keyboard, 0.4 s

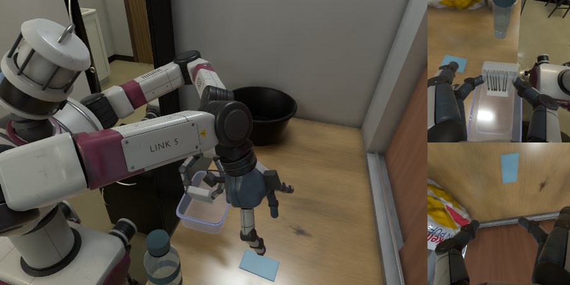R 102 450 333, 38 91 -18, 44 -1 90, 70, tips 0 -45 145, 23 102 129, 0 43 146, -23 101 131. L -32 519 498, -17 77 -62, -97 0 26, 49, tips 0 34 144, 23 -77 145, 0 -32 146, -23 -79 145. Camera 1462, 0 59 80, 100 0 0

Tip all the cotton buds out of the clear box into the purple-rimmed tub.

L> a1 x15
